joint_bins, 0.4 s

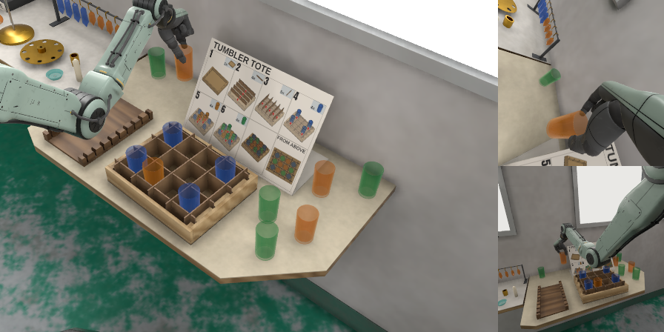R joints -15 36 80 1 -73 -33, 787 191 231, 24 -25 -94, 75 66 2, 31, tips 19 21 149, 19 90 150, 8 54 76, -13 52 68. Torso joints 752. Base. Camera -168 -810 1160, 55 43 -72, 64 -77 3

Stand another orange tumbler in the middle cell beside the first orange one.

135 87 200 134 96 121 35 128 128 128 128 128 128 128 128 128 128 128 128 128 128 128 128
